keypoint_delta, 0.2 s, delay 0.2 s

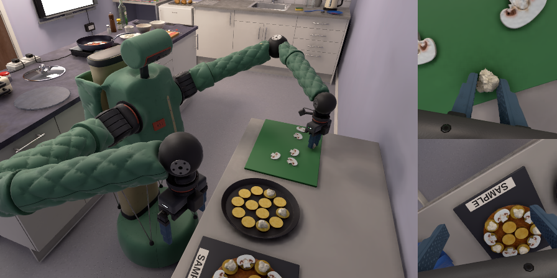R -53 552 430, 0 100 0, 61 0 79, 110. L 475 742 1005, 0 100 0, 82 0 57, 27. Camera 775, 0 58 81, 100 -1 0

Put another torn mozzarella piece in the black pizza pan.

R499500500 L465469465496500497502500504
